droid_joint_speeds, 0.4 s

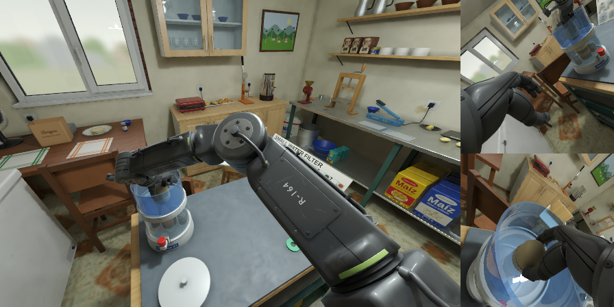R joints 108 0 -124 68 82 -72 105, 628 -10 239, 0 0 -100, 82 -57 0, 52, tips 14 8 104, 20 74 105, 5 71 105, -9 36 47, -18 35 43. L joints 108 99 -114 124 83 -32 2, 459 349 261, 28 -12 -95, -87 39 -31, 40, tips 12 -13 104, 20 -66 105, 5 -65 105, -9 -33 56, -18 -32 50. Torso joints 796. Base. Head -26 32. Camera 133 -37 668, 76 -37 -53, -44 -90 0

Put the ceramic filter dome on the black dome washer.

[-0.16, 0.68, 0.36, 0.44, -0.21, 0.99, -1.94, 0.19, -0.004, -0.021, 0.000, 0.000, 0.010, 0.000, -0.001, 0.018, 0.000, 0.000, -0.004, 0.011, -0.001, -0.002, 0.006, 0.00, 0.01, 0.01, 0.01, 0.00, -0.01, 0.00, 0.50, 0.000, 0.000, 0.000, 0.000, 0.000, 0.000, 0.000, 0.000, 0.000, 0.000, 0.000, 0.000, 0.000, 0.000, 0.000, -0.002, 0.000, 0.000, 0.000, 0.00, 0.00]
